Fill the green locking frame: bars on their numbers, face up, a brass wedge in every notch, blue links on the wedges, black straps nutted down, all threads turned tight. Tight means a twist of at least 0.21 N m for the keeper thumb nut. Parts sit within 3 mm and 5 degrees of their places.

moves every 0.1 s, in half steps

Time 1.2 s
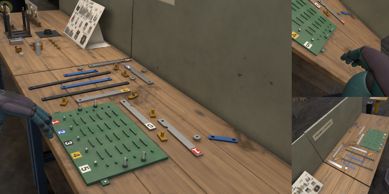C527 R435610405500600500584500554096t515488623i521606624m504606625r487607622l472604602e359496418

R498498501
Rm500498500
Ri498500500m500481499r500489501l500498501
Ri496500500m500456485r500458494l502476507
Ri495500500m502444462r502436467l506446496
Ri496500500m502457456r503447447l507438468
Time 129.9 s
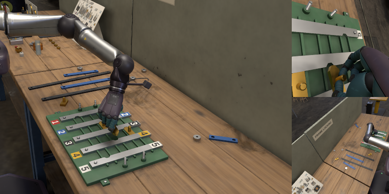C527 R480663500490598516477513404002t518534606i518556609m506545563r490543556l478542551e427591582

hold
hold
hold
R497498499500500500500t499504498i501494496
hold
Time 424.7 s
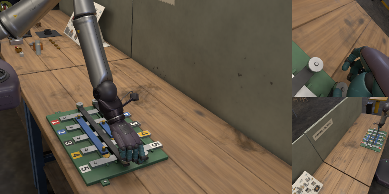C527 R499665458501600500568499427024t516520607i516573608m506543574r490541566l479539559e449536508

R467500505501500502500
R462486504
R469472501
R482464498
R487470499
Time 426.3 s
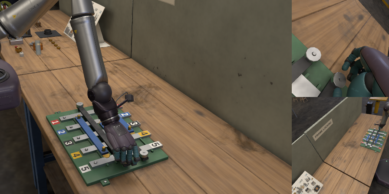C527 R494667457500600500568500427023t516520607i516573608m506543574r490541566l479539559e449535505

hold
hold
hold
Rt501505500i501495500
hold
Ri501495500
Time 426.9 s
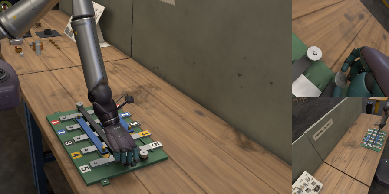C527 R494667457500600500568500427018t517523607i517569608m506543574r490541566l479539559e449536504

Rt500498500i501495500
Ri500495500
Ri500495500
Ri500495500
R497500499t500503499i500497499
Rt501511497i502491495m500500498r500500498l500500498
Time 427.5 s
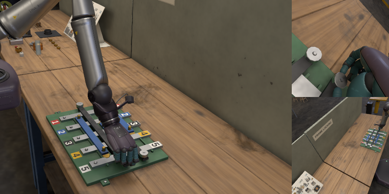C527 R494667457500600500568500427017t517522607i518564608m506543574r490541566l479539559e449536504

Rt501517494i503485491m500500497r500500497
R497500499500498500500t501518493i503483490m500500497l501500497
R497500499500486500500t502519492i504481489m500500497r500500497
R500500500500474500500m500500497r500500497l501501498
R500500500500464500500m500500497l500500498
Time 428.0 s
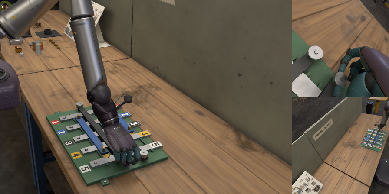C527 R494667458500600500572500431014t516525607i519565609m506543570r490541562l479540556e449535500

R497502495500460500500m500500497r500500497l500500498
R497502495500460500500
R498502497500462500500m500500497r500501497l500501498
R499502498500472500500
Rt497518491m500500497r500501498l500501498
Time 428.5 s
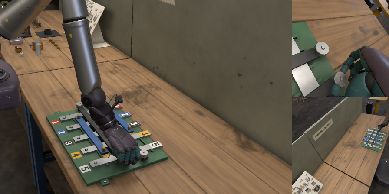C527 R494667457499600500588501452014t522525607i517564609m506543566r490541558l479540553e448531483

hold
Rm500501498r499501498l500501498
hold
hold
R500500500502490499500
R500500500502480499500t494518492m500501500r500501500
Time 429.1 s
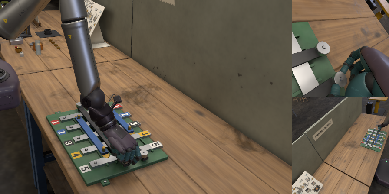C527 R494667457499600500589501455014t522525607i517565609m506544563r490542556l478542551e447531481

R500500500502474499500
R500500500499472498500
R500500500499480498500
Rt494518491i504480487
hold
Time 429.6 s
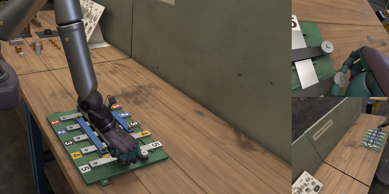C527 R494667457500600500595500468015t522525607i517564609m506545563r490543556l478542551e446531473

hold
Rt495514493i502484491
Rt498505498i500494498
Rt500499500i499501500
R499500498500498500500t501496500i500503500
Rt500494500i499505500
Rt497492501i499509499m500499505r500500503l500499504
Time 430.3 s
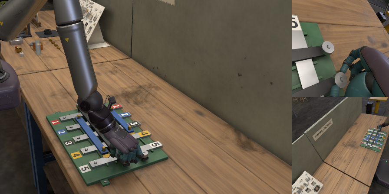C527 R495667457500600500595500469019t522522608i518567609m506545563r490543556l478542551e446531472

Rt495496499i498507499m500498507r500499504l500499503
Rt496501499i499503499m500498507r500498507l501498506
Rm500500506l500499503
Rt499503499m500500504r500500503
Rm500500503r500500502l500500502
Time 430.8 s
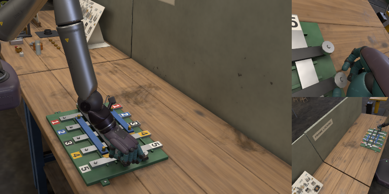C527 R495667457500600500595500469023t517520607i517573608m506544572r490541563l478540556e446531472

Rm500500502r500500502
hold
Rr500500502l501500502
Rr500499501
hold
hold
R496498501
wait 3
R497490499
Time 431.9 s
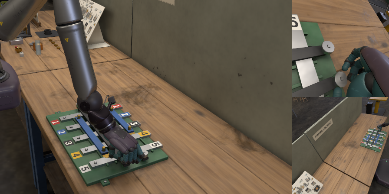C527 R494667457500600500595500469022t517521606i517573608m506544574r490540566l479539560e446531472

R498480501
R504464502
R513456508500498500500t500499500i500501500
R531460518500496500500
R546474530500492500500
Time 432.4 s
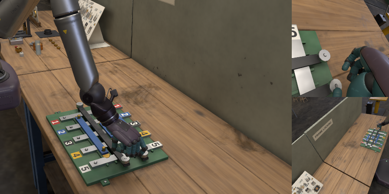C527 R496661459500600500595500470023t517520606i517573608m506544574r490540566l479539560e442526474

R559492538500492500500
R565502541500492500500
R555510536500492500500
R540510524
R519508511
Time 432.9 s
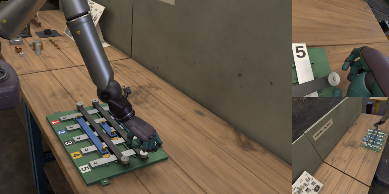C527 R509662466499600500597501476024t517520606i517574608m506544574r490540566l479539560e446529479

hold
hold
hold
R497510499
R497522499
R498530501
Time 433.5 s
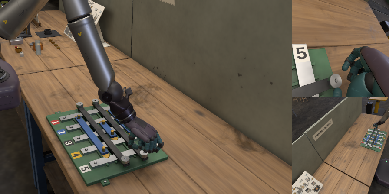C527 R509663466500600500597500476024t517520606i517574608m506544574r490540566l479539560e447531480

R498530501
R498520501
hold
hold
Rt500505500i500495500
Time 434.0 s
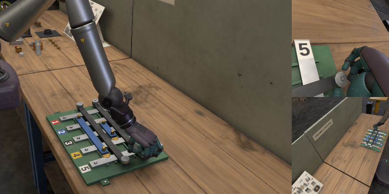C527 R509667466500600500597500476024t517520606i517574608m506544574r490540566l479539560e449534479

hold
Ri501495500
Ri501495500
Rt500497500i501495500
Ri500495500
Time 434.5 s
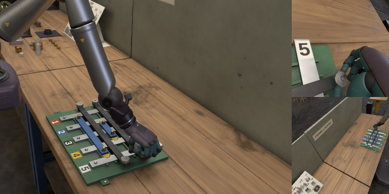C527 R510667466500600500597500476017t517523606i518566608m506544574r490540566l479539560e449534479

Rt500502499i500497498
Rt501510497i501491495m500500497r500501498l500500498
Rt502517495i503486492r500500497
Rt502517495i503485492m500500497l501500497
R497498499500502500500i503484492m500500497r500500497
R497500499502514499500t502515495i503485493m500500497r500500497l501501498
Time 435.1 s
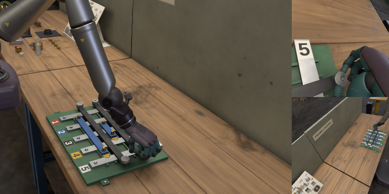C527 R509667466500600500597500476014t517526606i518565608m506544571r490540563l479539557e449534479

R497500499502526499500t502515494i503484492m500500497l500500498
R497500499500538500500t502517493i503482490m500500497r500500497l500500498
R497500499500540500500t502518492i502481489m500500497l500500498
R497500499500534500500m500500497r500501497l500501498
R497500499500526500500m500500497l500501498
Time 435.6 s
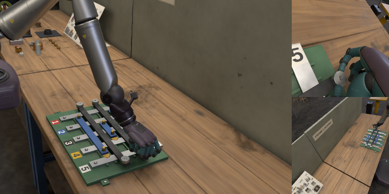C527 R509667466500600501589501455013t517526607i528564608m506544566r490540559l479540554e451536493

R501500502500518500500
R501500502497514499500t505518492m500501498r500501498l500501498
R501500502499514498500
R501500502499516498500t508517491i491483489
R501502502500524500500r499501499
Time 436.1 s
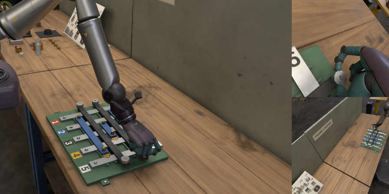C527 R509667467500600501583500445011t513528607i529564609m506545563r490542556l478542551e451538503

R501502497498532501500
R496502493498540501500t507516491i501480488r499502499
R499498498500498500500i504481489r500501500
hold
hold
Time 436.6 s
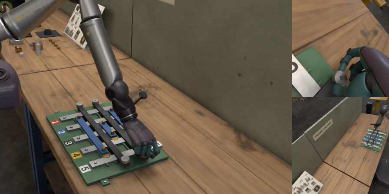C527 R508667466499600500578501437013t521527607i526565609m506545563r490543556l478542551e450540510

Ri496480488
hold
R501498502t503515494
Rt504506497i502490495
Rt503499499i509498499
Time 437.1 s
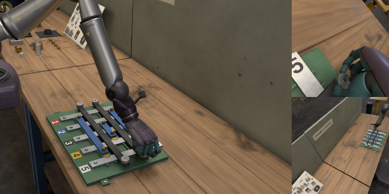C527 R510667468500600500580501440013t518527607i519566609m506545563r490543556l478542551e450539509

Rt502497499i509501499
Rt499495500i505504500
Rt497493501i499509500m500499504r500499504l500499503
Rt497496500i495507500m500499507
Rt497499499i493504499m500499509r500498507l501498506
